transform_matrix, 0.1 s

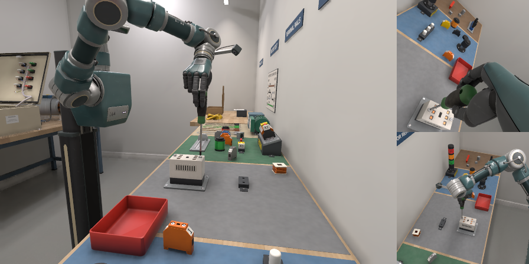R 516 -121 263, -4 -3 -100, 7 -100 3, 24, tips 15 27 124, 23 67 125, 6 65 125, -11 43 56, -22 42 50. Base. Camera 713 -770 302, -30 94 -19, 95 30 0
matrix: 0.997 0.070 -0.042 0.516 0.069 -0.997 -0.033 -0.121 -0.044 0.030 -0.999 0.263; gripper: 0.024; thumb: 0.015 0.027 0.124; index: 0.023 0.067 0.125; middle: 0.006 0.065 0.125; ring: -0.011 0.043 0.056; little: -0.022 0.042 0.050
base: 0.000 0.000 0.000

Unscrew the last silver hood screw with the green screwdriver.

matrix: 0.982 0.187 -0.035 0.516 0.186 -0.982 -0.037 -0.122 -0.041 0.029 -0.999 0.256; gripper: 0.009; thumb: 0.018 0.051 0.116; index: 0.021 0.051 0.120; middle: 0.006 0.058 0.123; ring: -0.011 0.044 0.056
